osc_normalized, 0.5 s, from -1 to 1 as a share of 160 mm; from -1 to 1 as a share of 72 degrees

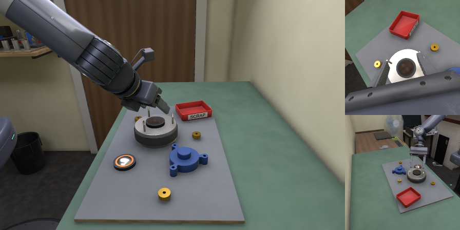R 604 -73 110, 53 46 -71, 66 -75 1, 67. Camera 496 -613 365, 25 85 -46, 95 -30 -3

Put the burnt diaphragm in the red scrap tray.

[0.000, 0.000, -0.197, 0.000, 0.000, 0.000, -0.21]
